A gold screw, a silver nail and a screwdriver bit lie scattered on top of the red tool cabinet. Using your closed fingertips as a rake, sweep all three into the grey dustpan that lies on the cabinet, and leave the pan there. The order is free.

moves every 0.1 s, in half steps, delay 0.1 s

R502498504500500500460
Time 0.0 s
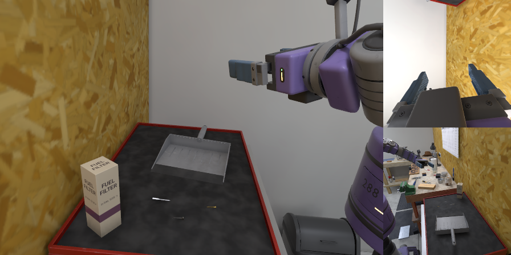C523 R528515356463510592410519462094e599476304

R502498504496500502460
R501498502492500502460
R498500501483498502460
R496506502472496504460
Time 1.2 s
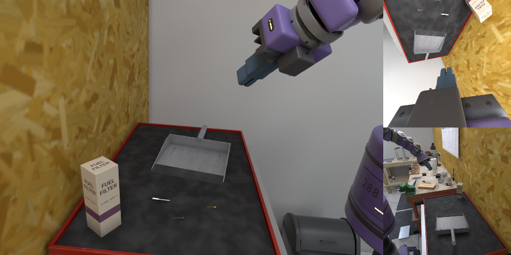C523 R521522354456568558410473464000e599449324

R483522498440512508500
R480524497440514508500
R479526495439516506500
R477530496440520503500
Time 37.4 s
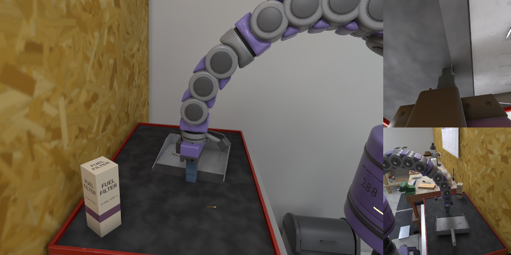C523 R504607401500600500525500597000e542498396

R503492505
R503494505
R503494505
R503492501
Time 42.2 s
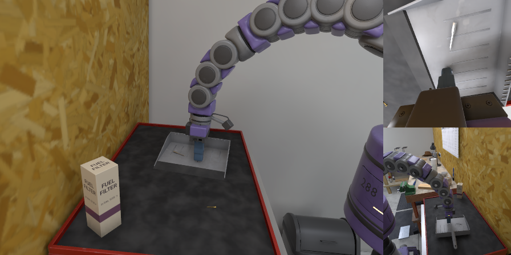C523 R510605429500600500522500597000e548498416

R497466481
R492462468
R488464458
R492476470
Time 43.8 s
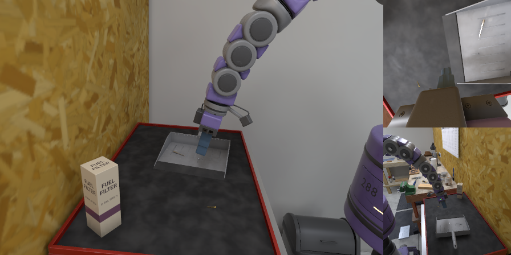C523 R510586403477597504520501598000e558476400

R516502397496494502500
R516514397495494491500
R513520404496494484500
R514528417496494477500
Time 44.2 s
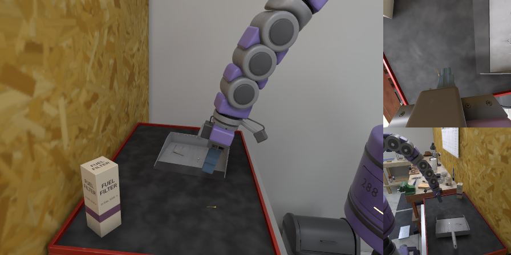C523 R513588381478598501516503599000e558474384

R513534429497496474500
R510536449498498476500
R508534466501498481500
R505526481500498488500
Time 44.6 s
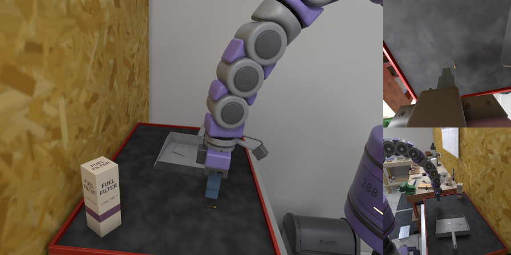C523 R515597366497600500514500599000e550484371

R505518493
R502506499
R501500502
hold
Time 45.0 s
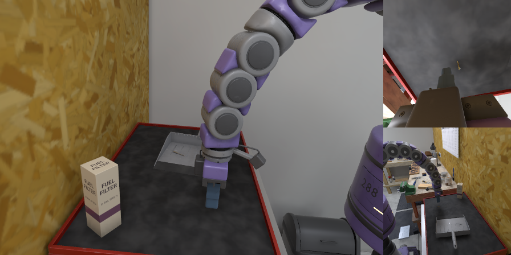C523 R516600365500600500513500599000e548486370

hold
R506508506500496500500
R509520511500494500500
R508526510500496500500
R508526507500496500500
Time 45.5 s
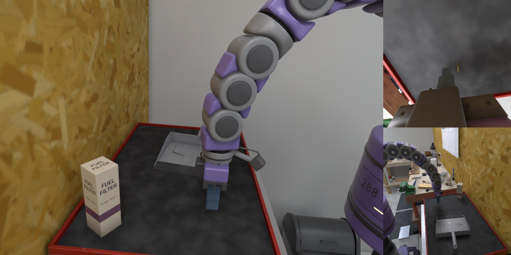C523 R516603366500600500511500599000e547489371

R506522503
R504514503
hold
R501500502
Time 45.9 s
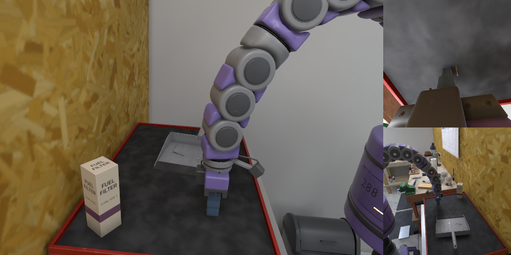C523 R517607367500600500509500600000e546492371

hold
hold
R501488502
R501476502
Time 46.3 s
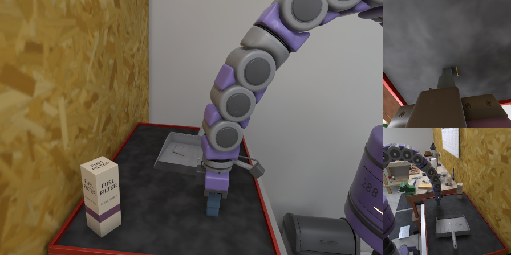C523 R517607367500600500509500600000e546492371

R503464501
R504462500
R503474501
hold
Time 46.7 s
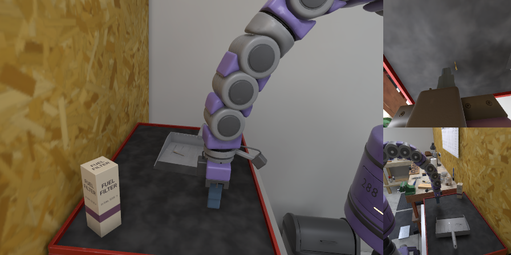C523 R517601367500600500509500600000e548487372

hold
hold
R501506502
R501518502500502500500
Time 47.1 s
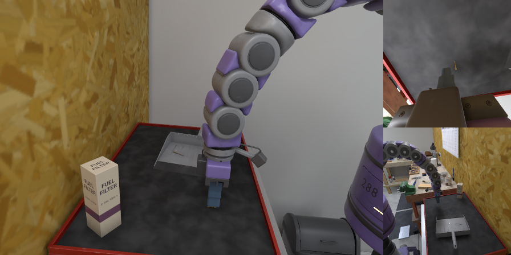C523 R517600367500600500509500600000e549486372

R502524499
R503522501
R504518503
R504512503
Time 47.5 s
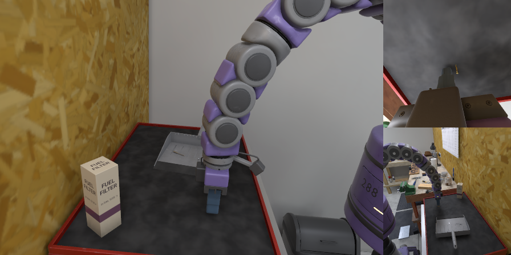C523 R517606367500600500510500599000e547490371

R501506506
R501500511
R502496515
R502496517
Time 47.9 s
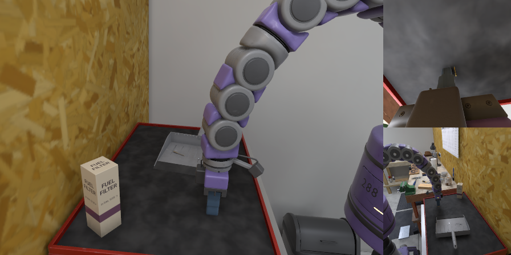C523 R517607368500600500510500600000e546492372

R503498521
R502498529500498500500
R502498537500488500500
R502496545500480500500
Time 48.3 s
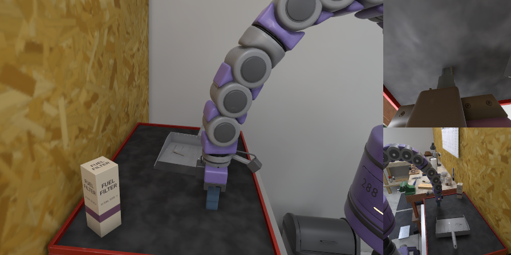C523 R517607374500600500508500600000e546492376

R500496550
R499498551500504500500
R498498542500524500500
R499498535500538500500
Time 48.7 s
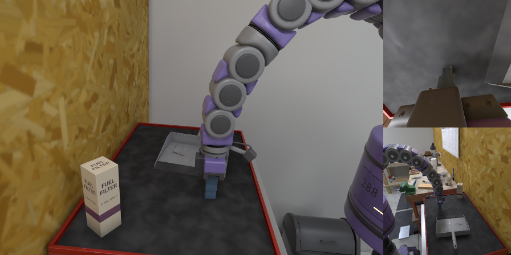C523 R516607384500600500505500600000e547492385

R498498526500534500500
R501496518500524500500
R500496504500512500500
R499492494
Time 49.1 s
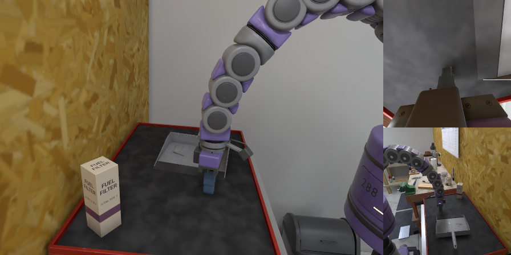C523 R516607389500600499527501596000e547492390

R497482486
R493470483
R495466487
R497470490
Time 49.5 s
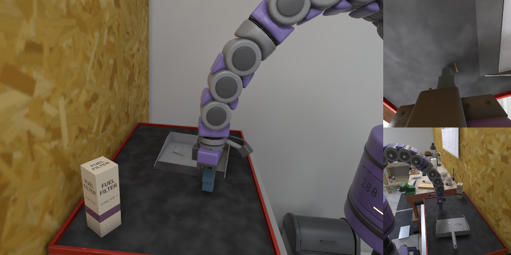C523 R515602386500600499527501596000e547489387

R498482496
hold
hold
hold
R505508504501496502500
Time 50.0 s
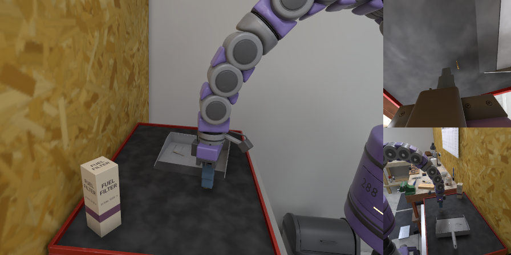C523 R514600386500600499527501596000e548487387

R505520509501492502500
R505524509500492500500
R506524506500494500500
R504520503
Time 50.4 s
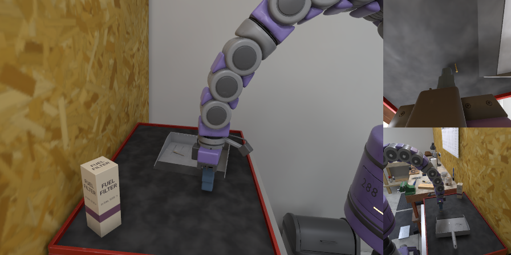C523 R515604387500600500523500597000e547490388

R503512501
hold
R503500501
hold
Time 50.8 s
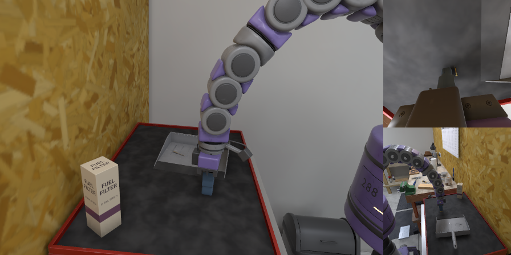C523 R515607387499600500522500598000e546493388

hold
R503498505
R505498509
R506498515
R506498519
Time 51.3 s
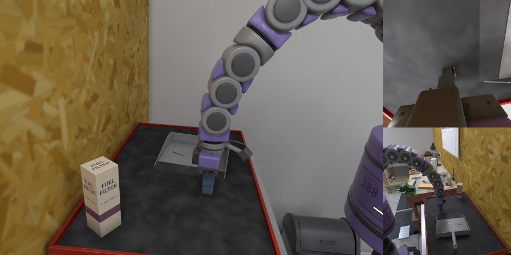C523 R515607388500600500522500598000e546493389

R506498524
R508498527
R510498531
R509498534
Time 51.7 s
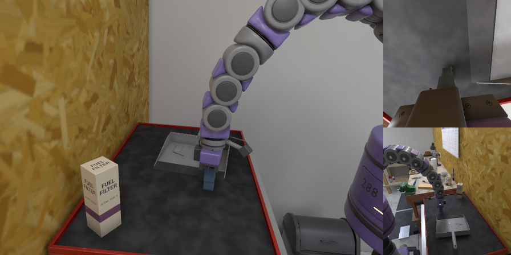C523 R516607394500600500522500598000e547493392

R508498532
R508498527
R507498521
R505498513
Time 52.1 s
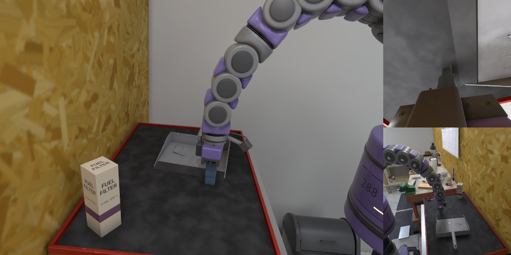C523 R518607400500600500522500598000e548493398

R505498509
R504498507
R505498509
R503498510e502506512
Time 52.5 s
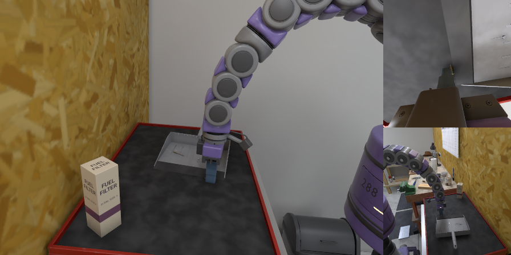C523 R518607402500600500522500598000e549492400

R504496507e503504510
R502492504e500500504
R502492504
R501492502
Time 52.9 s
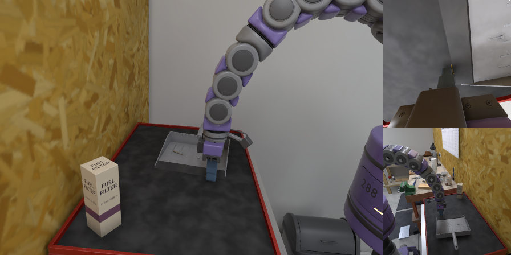C523 R519607404500600500522500598000e550492401

R503494505
hold
R503492501
R501488493
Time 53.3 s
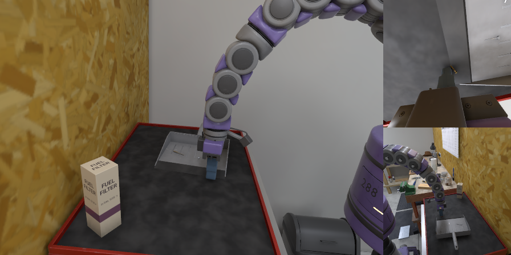C523 R519606405500600500522500598000e550492402

R496480480
R491474471
R493480479
hold
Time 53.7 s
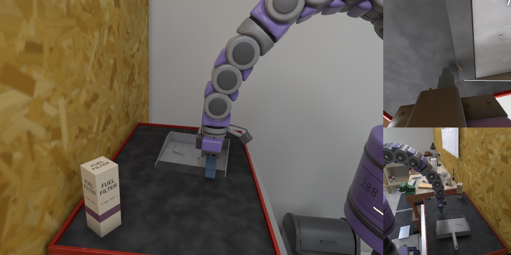C523 R517602400500600500522500598000e550489399

hold
hold
R506506506500498500500
R507514512500496500500
R507518512500496500500
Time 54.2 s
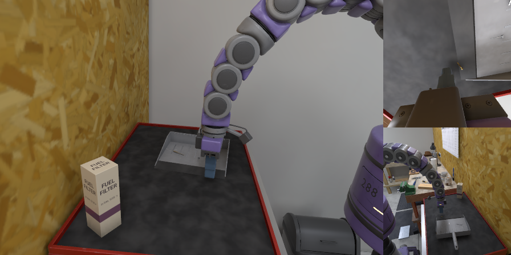C523 R517603401500600500521500598000e550489399

R507516508
R505512502
R503508501
hold
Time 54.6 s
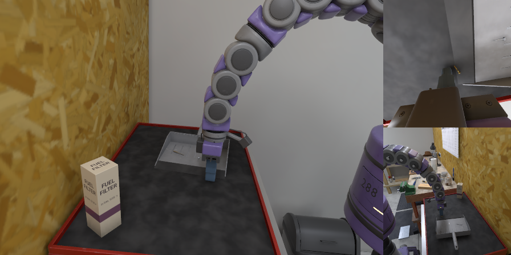C523 R518607403500600500519500598000e549493400

hold
R504498503
R504498507
R505498509
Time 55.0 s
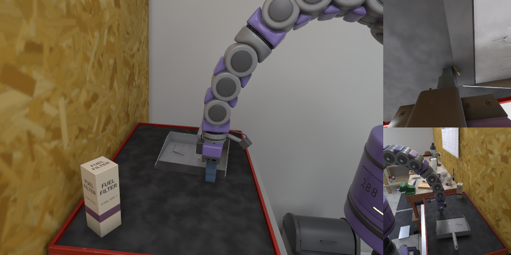C523 R518607403500600500519500598000e549493400

R505498509
R503498510
R503496510
R505496509
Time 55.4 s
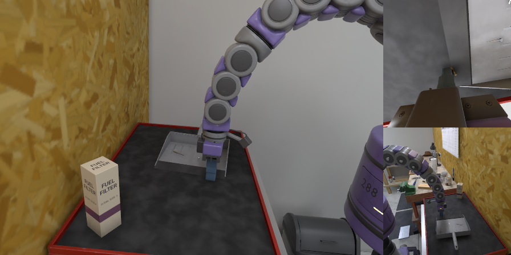C523 R519607405500600500520500598000e549493402

R504494507
R503494510
R505494513
R505494518
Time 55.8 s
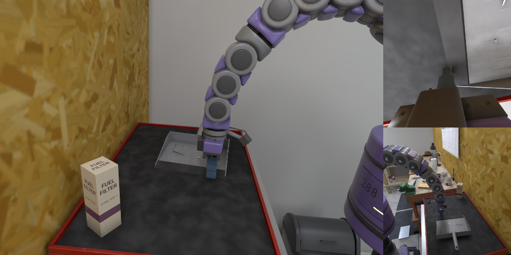C523 R519607407500600500520500598000e550492404

R507494521
R506494524
R506492524
R506492524
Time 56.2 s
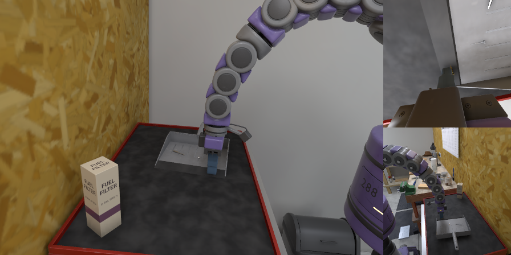C523 R520606412500600500520500598000e551492408

R506494524
R506496524
R507498526
R507498526
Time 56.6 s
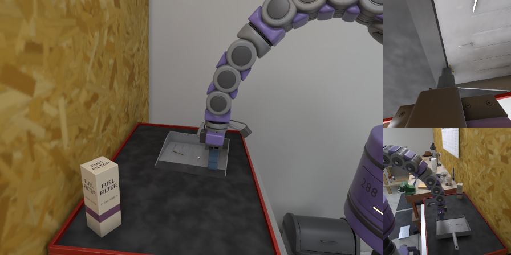C523 R521605418500600500519500598000e553492412

R506498527
R508498530
R508498532
R508498532
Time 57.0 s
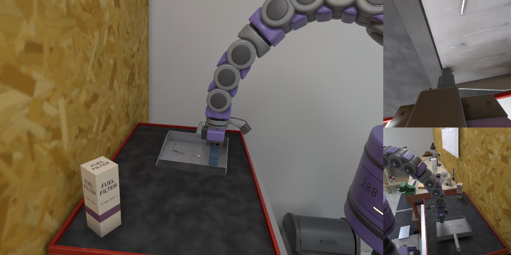C523 R522605425500600500520500598000e554492417

R507498528
R505498518
R505496509
R505494502
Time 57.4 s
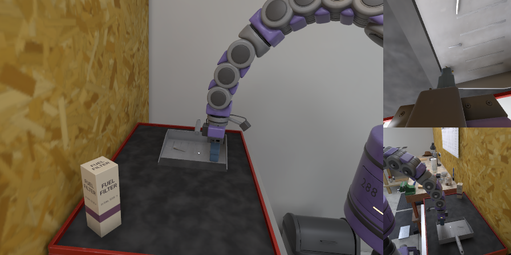C523 R523605430500600500520500598000e556493421

R504488495
R500476488
R498468480
R493462467
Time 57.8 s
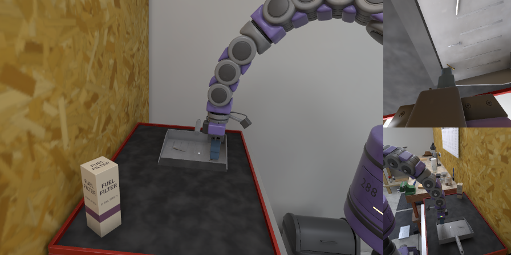C523 R523602429500600500520500598000e556491421

R491462459
R493474472e501488486
Re504500498
R499496498
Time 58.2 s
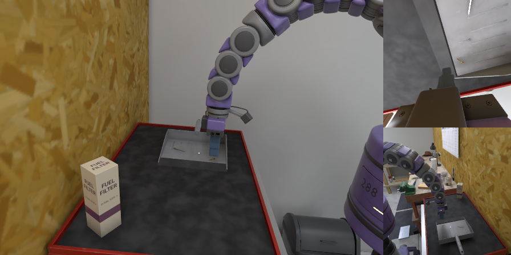C523 R521596423500600500520500598000e557485416

hold
R502498499498498501500
R502500499496498502500
R503502501492498502500
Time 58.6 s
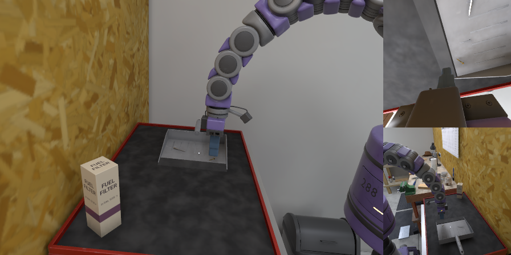C523 R521597423500600499519501598000e557486416

R501506502485496502500
R499512507478494501500
R500516509472494504500
R501518511471494505500
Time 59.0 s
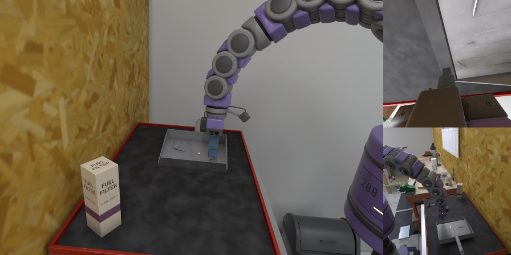C523 R521599425499599486515514598000e559490422

R501516511471492505500
R498512508475494505500
R498508505484496504500
R503504501490496503500
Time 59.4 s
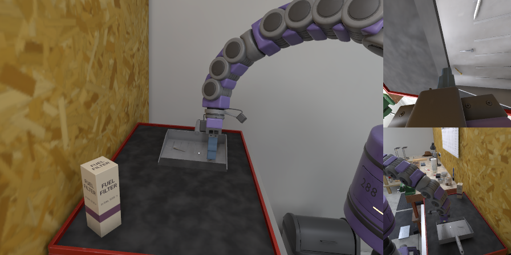C523 R521603427497594465510535593000e560502430

R503502501495498503500
R504506498
R503506501
R504502503
